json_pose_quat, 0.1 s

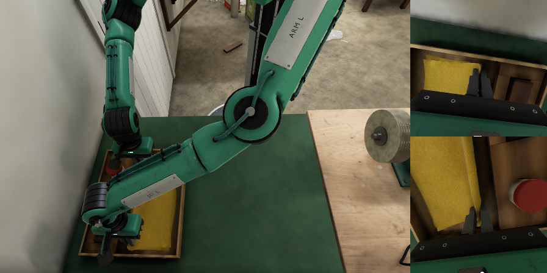R 621 102 35, 10 10 -99, 74 -67 0, 9. L 774 277 34, 16 18 -97, 74 -67 -1, 3. Base. Camera 629 514 732, -28 -43 -86, -76 64 -7
{"right": {"position": [0.621, 0.102, 0.035], "rotation": [0.026, -0.912, -0.404, -0.064], "gripper": 0.009}, "left": {"position": [0.774, 0.277, 0.034], "rotation": [0.053, -0.908, -0.400, -0.110], "gripper": 0.003}, "base": [0.000, 0.000, 0.000]}

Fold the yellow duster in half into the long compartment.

{"right": {"position": [0.621, 0.103, 0.035], "gripper": 0.030}, "left": {"position": [0.774, 0.276, 0.033], "rotation": [0.052, -0.909, -0.400, -0.110], "gripper": 0.030}}
